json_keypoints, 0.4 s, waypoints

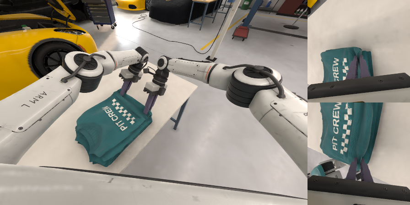R 454 75 94, -42 31 -85, 69 -51 -52, 13. L 574 244 95, -21 48 -85, 75 -47 -46, 8. Base. Head 6 52. Camera 145 7 565, 62 6 -78, 10 -100 0
{"right": {"points": [504.2, 37.8, 197.0, 442.3, 83.0, 103.1, 465.2, 66.0, 85.8]}, "left": {"points": [600.0, 186.0, 196.8, 584.7, 237.4, 88.5, 563.8, 250.6, 101.4]}, "base": [0.0, 0.0, 0.000], "head": [0.099, 0.901]}

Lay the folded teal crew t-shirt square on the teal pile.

{"right": {"points": [504.7, 37.9, 202.7, 433.9, 89.8, 115.5, 475.5, 59.1, 84.4]}, "left": {"points": [601.2, 185.1, 201.3, 598.1, 228.8, 85.4, 551.9, 258.0, 114.1]}}
